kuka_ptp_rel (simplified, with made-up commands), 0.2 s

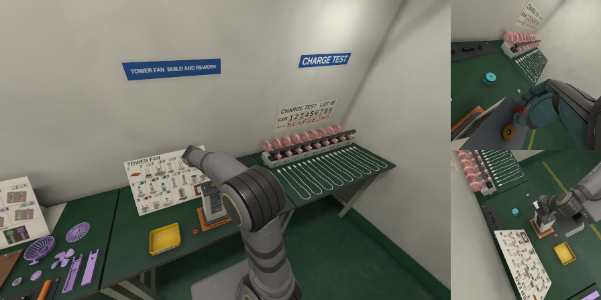R joints -19 14 -6 103 -36 74 114, 456 -17 256, 0 0 -100, 4 -100 0, 14, tips 14 24 104, 20 49 105, 5 52 105. Torso joints 569. Base. Camera 21 128 776, 75 -29 -60, -36 -93 0

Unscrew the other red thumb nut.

PTP_REL {A1 1.93, A2 -8.57, A3 -0.06, A4 10.37, A5 -4.29, A6 -16.51, A7 -17.31}
GRIP(0.0)
SET_thumb({thumb_x -0.4, thumb_y 2.9, thumb_z -1.0})
SET_index({index_x 0.6, index_y -0.9, index_z -0.4})
SET_middle({middle_x 0.0, middle_y -1.2, middle_z -0.4})
